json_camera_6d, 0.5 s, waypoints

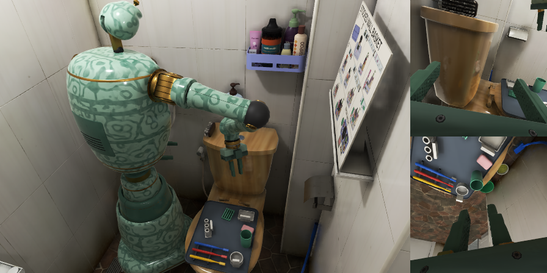R 141 160 1268, 16 96 24, 90 -24 36, 26. L -176 77 1580, 99 1 -14, -12 61 -78, 106. Base. Camera 1228, -7 -80 -60
{"right": {"position": [0.141, 0.160, 1.268], "rotation": [-0.398, -0.160, 0.903, 0.903, -0.242, 0.355], "gripper": 0.026}, "left": {"position": [-0.176, 0.077, 1.580], "rotation": [-0.077, -0.791, -0.607, -0.118, 0.612, -0.782], "gripper": 0.106}, "base": [0.000, 0.000, 0.000]}

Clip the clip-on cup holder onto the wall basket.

{"right": {"position": [0.132, 0.336, 1.268], "rotation": [-0.561, -0.109, 0.821, 0.788, -0.375, 0.488], "gripper": 0.026}, "left": {"position": [-0.176, 0.078, 1.580], "rotation": [-0.077, -0.791, -0.607, -0.118, 0.612, -0.782], "gripper": 0.106}, "base": [0.000, 0.000, 0.000]}
